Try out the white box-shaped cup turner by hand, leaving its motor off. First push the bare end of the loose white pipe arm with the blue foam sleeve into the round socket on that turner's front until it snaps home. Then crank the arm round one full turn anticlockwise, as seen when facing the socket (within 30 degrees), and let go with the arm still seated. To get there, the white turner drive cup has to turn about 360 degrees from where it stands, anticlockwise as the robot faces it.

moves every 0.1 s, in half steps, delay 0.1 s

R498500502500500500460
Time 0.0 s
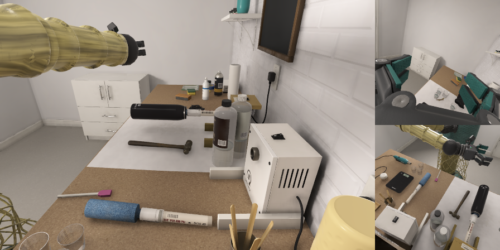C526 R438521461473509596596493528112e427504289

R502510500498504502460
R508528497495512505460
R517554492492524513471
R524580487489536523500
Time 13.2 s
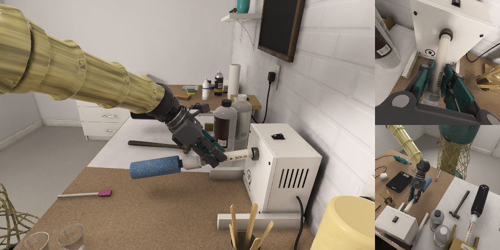C526 R520585375569573500500501400025e427490280

R504502502
R504500500
R502490500499498510500
R500482500500498520500
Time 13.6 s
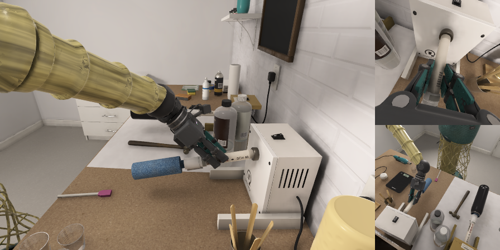C526 R521586375569573500500501400025e428490281

R500476502499500524500
R502476502499500524500
R514484502500500516500
R526492501
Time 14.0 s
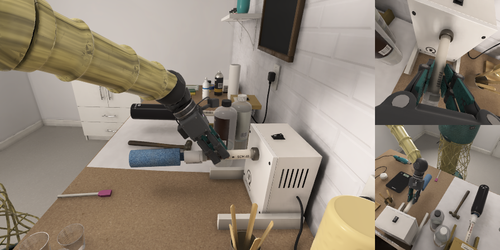C526 R522581375555583500500500400025e428484284

hold
R506500501
R492502501
R482500500
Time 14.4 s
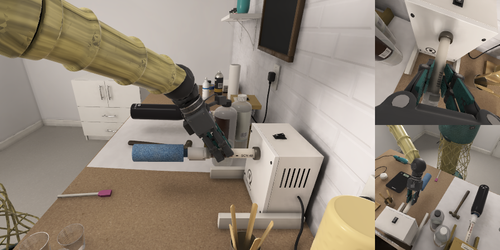C526 R524581375554584500500500400025e429484285

hold
R486494502
hold
hold
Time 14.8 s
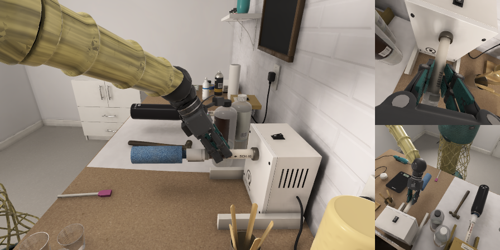C526 R523581375555584501501500400025e428484284

R489494505
R489496505500500502521
hold
hold
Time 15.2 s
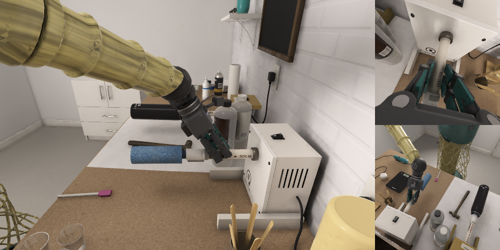C526 R522581375554584501501500400039e428484284

R496498503
R496498501498500498540
R486492498499502492500
R472486497500502484500
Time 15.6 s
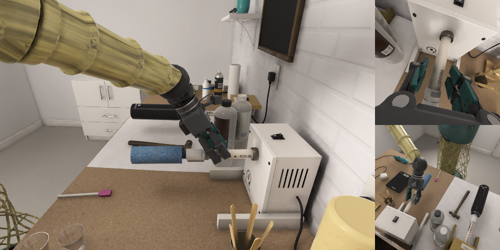C526 R521580375556583500501500400070e427484283

R450476496501500474500
R432470496500498468500
R422470494500500464500
R418472496501500462500
